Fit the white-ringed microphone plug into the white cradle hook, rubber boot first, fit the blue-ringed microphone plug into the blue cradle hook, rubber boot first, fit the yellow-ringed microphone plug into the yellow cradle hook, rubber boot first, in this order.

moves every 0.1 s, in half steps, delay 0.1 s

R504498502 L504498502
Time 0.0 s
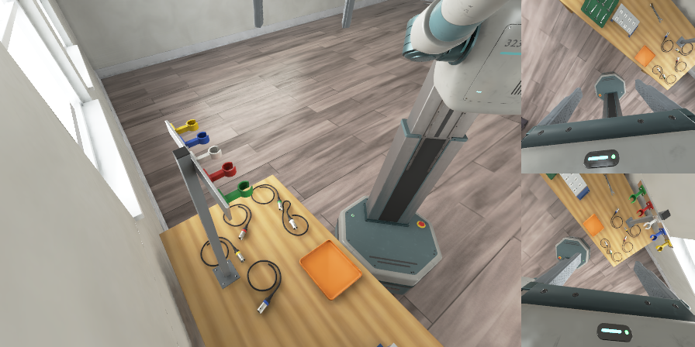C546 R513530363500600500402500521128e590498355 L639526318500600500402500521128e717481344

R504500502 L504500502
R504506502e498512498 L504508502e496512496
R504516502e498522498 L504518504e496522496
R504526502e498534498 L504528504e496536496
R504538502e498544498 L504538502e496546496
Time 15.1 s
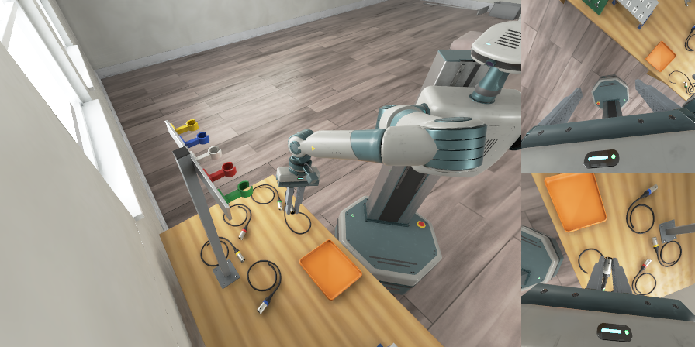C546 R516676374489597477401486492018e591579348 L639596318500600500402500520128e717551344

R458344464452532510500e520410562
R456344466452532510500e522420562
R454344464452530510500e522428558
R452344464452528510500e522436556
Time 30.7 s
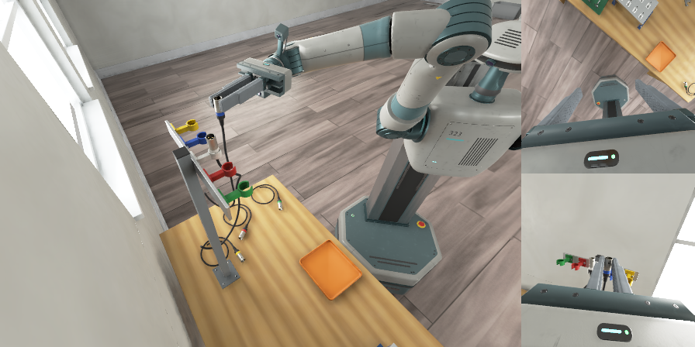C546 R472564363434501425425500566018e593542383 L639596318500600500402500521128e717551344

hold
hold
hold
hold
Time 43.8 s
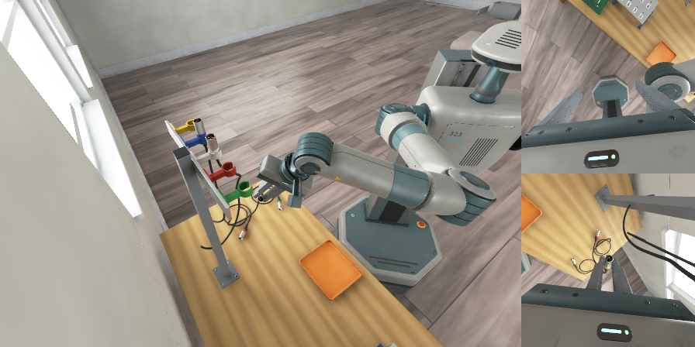C546 R491637364456586527415450518018e600606335 L639596318500600500402500520128e717551344

R466354542442518512500
R460354538440516512500
R454354538438516510500
R448356534434514508500
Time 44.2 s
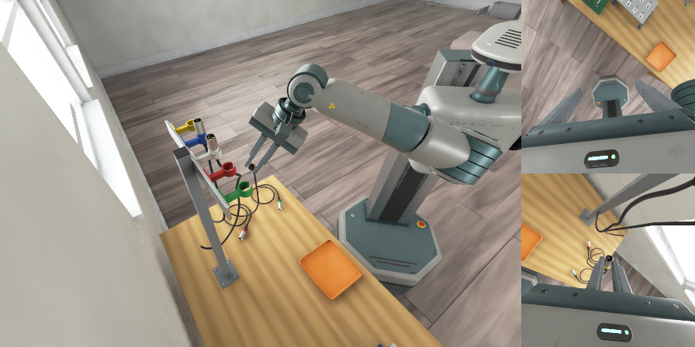C546 R485613370451587503422455543018e594583345 L639596318500600500402500521128e717551344

R446356530432512506500
R444360526430508506500
R446366522430506504500
R448376516434502502500
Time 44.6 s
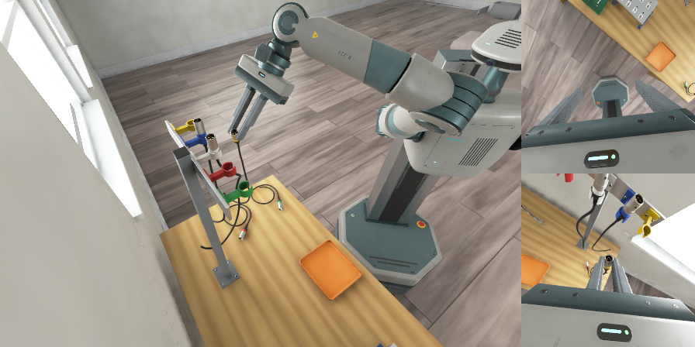C546 R475587376447580471428475565018e583559366 L639596318500600500402500521128e717551344

R452388510440502502500
R460408504454500502500
R470428500468500502500
R484454498
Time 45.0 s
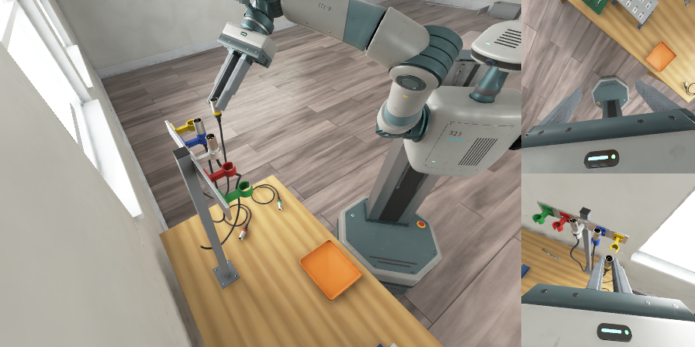C546 R467571377446567449428495570018e578550378 L639596318500600500402500521128e717551344

R494474500492500502500
hold
hold
hold
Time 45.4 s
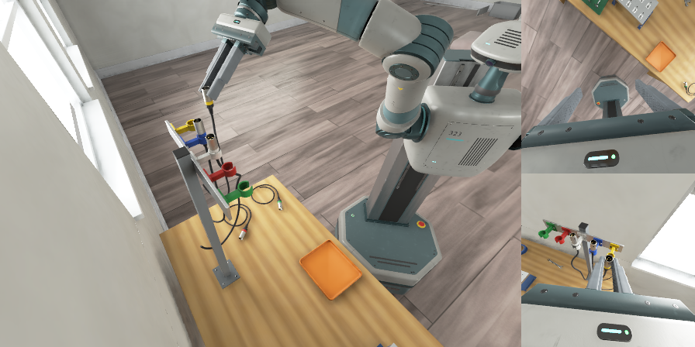C546 R465566377446563444428500570018e576548382 L639596318500600500402500521128e717551344

hold
hold
hold
hold
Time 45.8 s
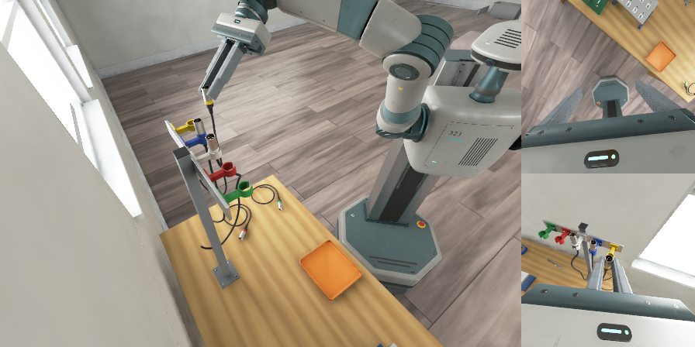C546 R465566377446563444428500570018e576548382 L639596318500600500402500521128e717551344

hold
hold
hold
hold
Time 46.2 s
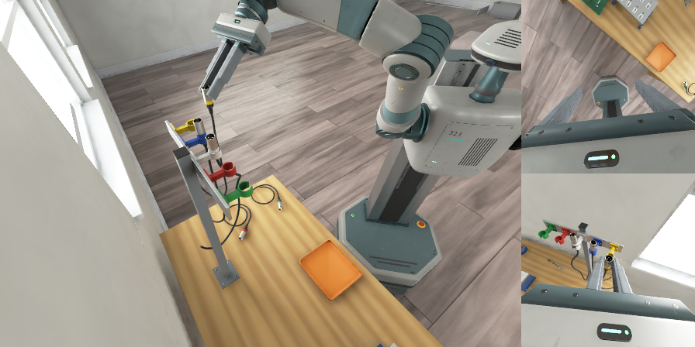C546 R465566377446563444428500570018e576548382 L639596318500600500402500521128e717551344

hold
hold
hold
hold
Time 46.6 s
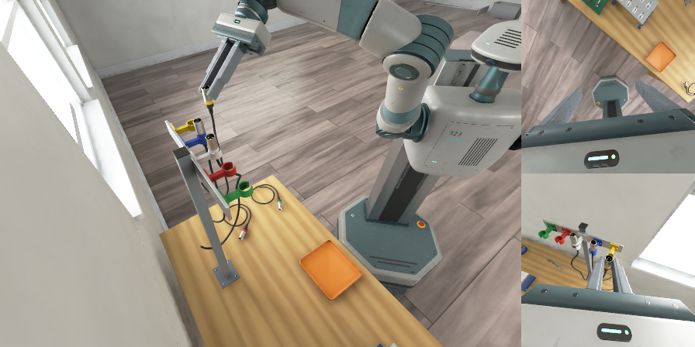C546 R465566377446563444428500570018e576548382 L639596318500600500402500521128e717551344

hold
hold
R490496490
R474496478
R460496466
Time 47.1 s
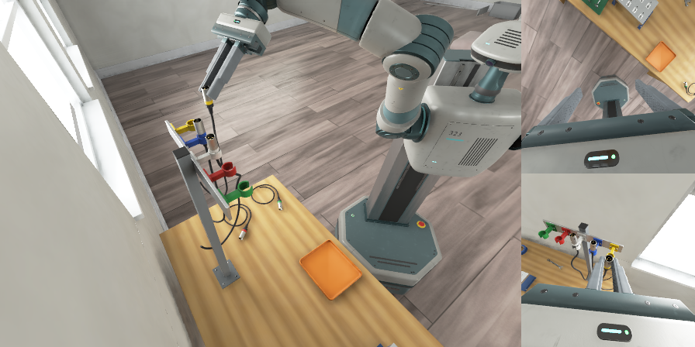C546 R464566376446563444428500570018e574549382 L639596318500600500402500521128e717551344

R452500464
R458508468
R468520478
R484524488
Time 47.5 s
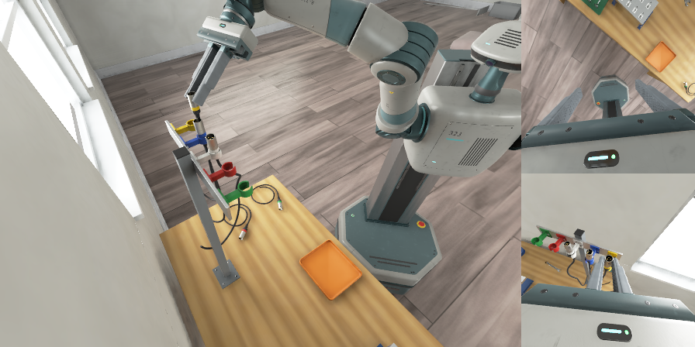C546 R457566371446564445428500570018e569551383 L639596318500600500402500521128e717551344

R494526496
R500522500
R502520502
R504516502
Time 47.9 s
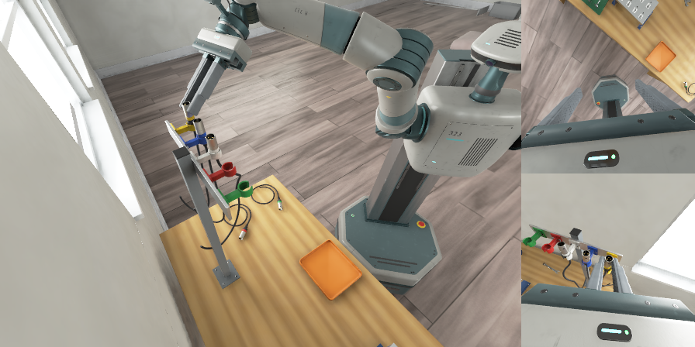C546 R454571369446563444428500570018e568553381 L639596318500600500402500521128e717551344

R504514502
R504508502
hold
hold
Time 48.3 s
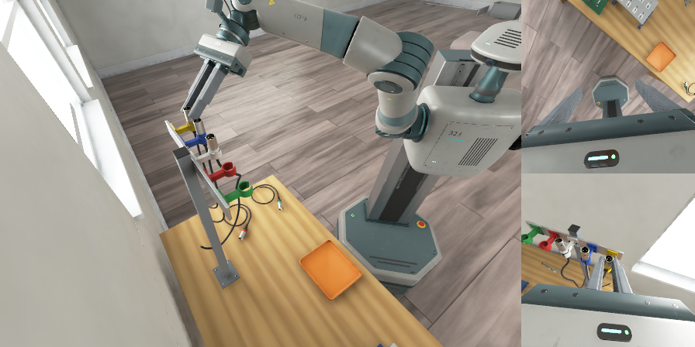C546 R454574369445563444429500570018e568554380 L639596318500600500402500521128e717551344

hold
R504500502500498498514
R504498502
R504494504
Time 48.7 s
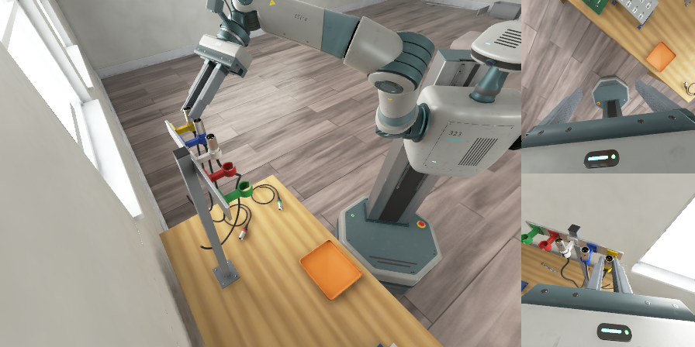C546 R454574369445563444428500570031e568554379 L639596318500600500402500520128e717551344

R506490508
R514484514
R522476520
R534464532
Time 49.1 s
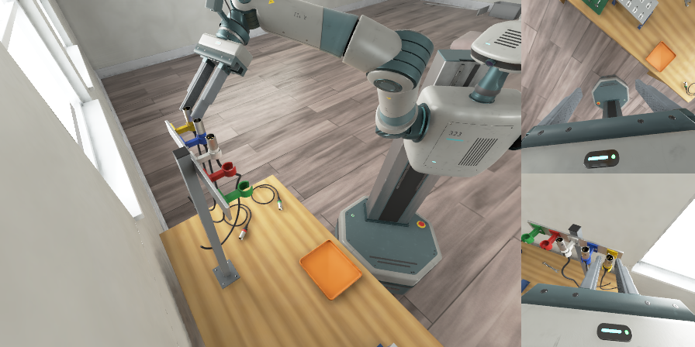C546 R455573370446563444428500569032e568553380 L639596318500600500402500520128e717551344

R544456542
R556450552e538466522
R562452556
R558458552
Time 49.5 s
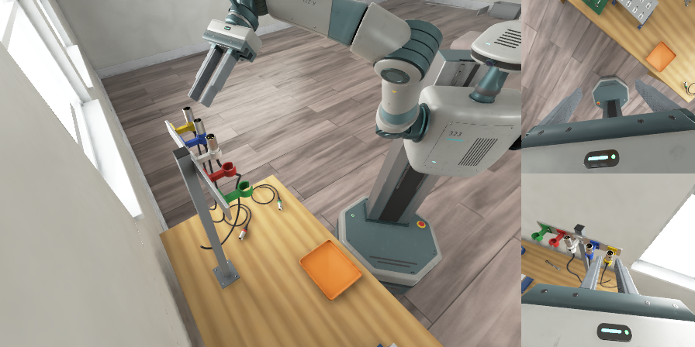C546 R461567376446563444428500569032e573549383 L639596318500600500402500521128e717551344

R548468540
R530482524
hold
hold
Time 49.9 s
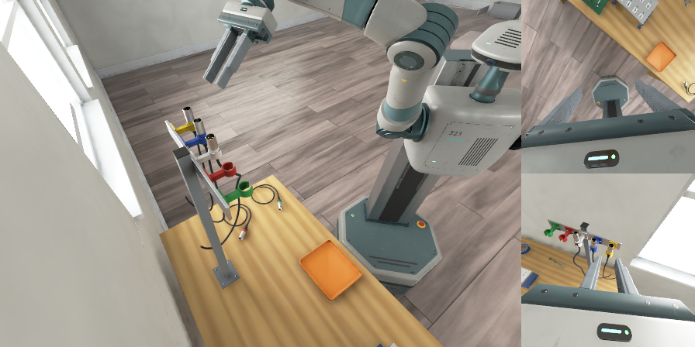C546 R469561383446563444428500569032e578545386 L639596318500600500402500521128e717551344

hold
hold
R504496504
hold
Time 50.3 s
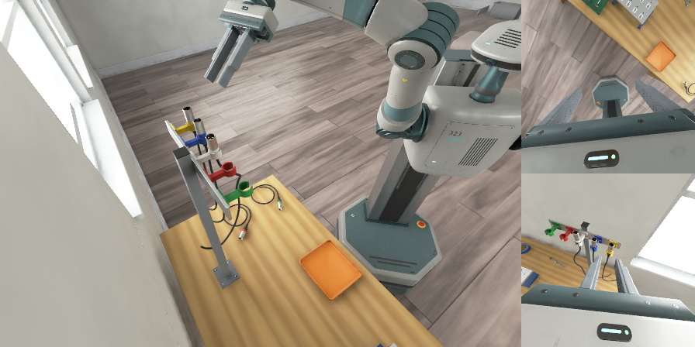C546 R469561383446563444428500569032e579545386 L639596318500600500402500521128e717551344

hold
hold
R504496502
hold
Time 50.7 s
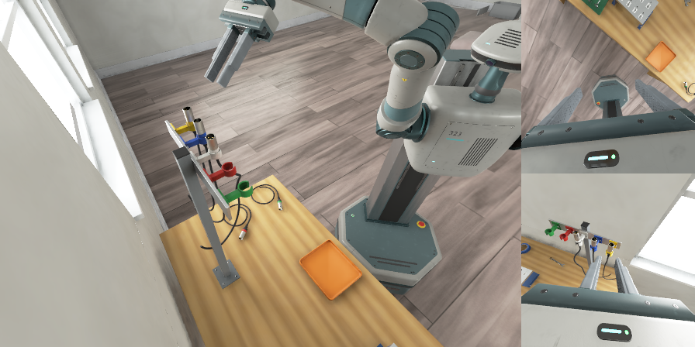C546 R469561383446563444428500569032e579544386 L639596318500600500402500521128e717551344

hold
hold
hold
hold
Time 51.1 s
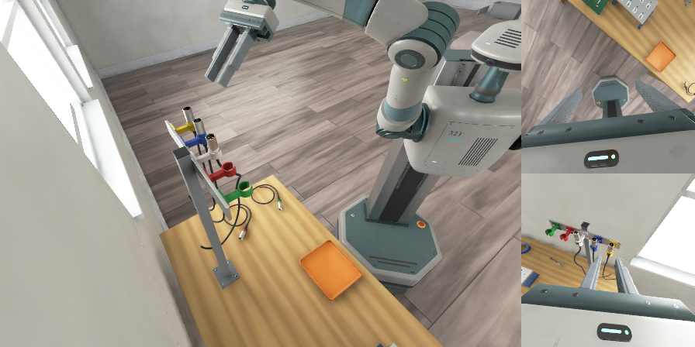C546 R470561383446563444428500569032e579544386 L639596318500600500402500521128e717551344

hold
hold
hold
hold
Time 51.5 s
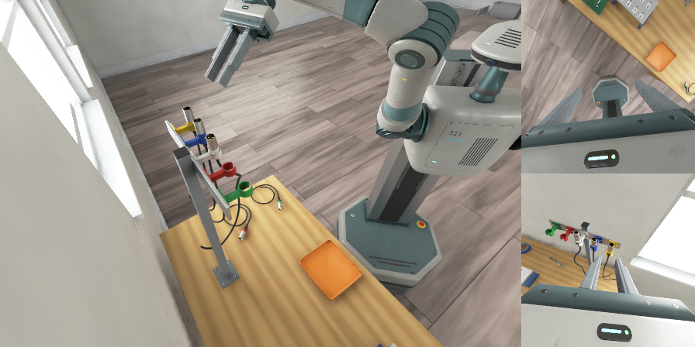C546 R470561383446563444428500569032e579544386 L639596318500600500402500521128e717551344

hold
hold
hold
